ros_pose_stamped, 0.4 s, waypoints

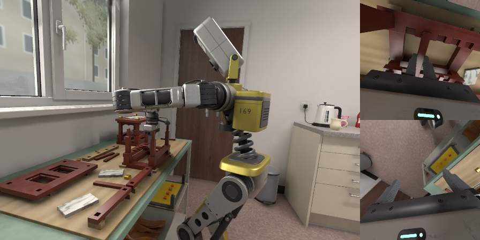R 300 -340 245, 0 0 -100, 20 98 0, 110. L 399 160 86, 0 0 -100, -41 91 0, 17. Base. Camera -289 789 357, 62 -78 -13, -78 -62 5
right_pose: {position: {x: 0.2997, y: -0.3397, z: 0.2447}, orientation: {x: -0.100, y: -0.995, z: 0.001, w: 0.001}}
right_gripper: {position: 0.1100}
left_pose: {position: {x: 0.3994, y: 0.1595, z: 0.0861}, orientation: {x: 0.209, y: -0.978, z: -0.001, w: 0.002}}
left_gripper: {position: 0.0168}
base: {forward: 0.0000, left: 0.0000, turn_left: 0.000}

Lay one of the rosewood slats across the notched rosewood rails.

right_pose: {position: {x: 0.2997, y: -0.3398, z: 0.2446}, orientation: {x: -0.100, y: -0.995, z: 0.002, w: 0.001}}
left_pose: {position: {x: 0.3995, y: 0.1595, z: 0.0854}, orientation: {x: 0.209, y: -0.978, z: 0.000, w: 0.001}}
left_gripper: {position: 0.0318}
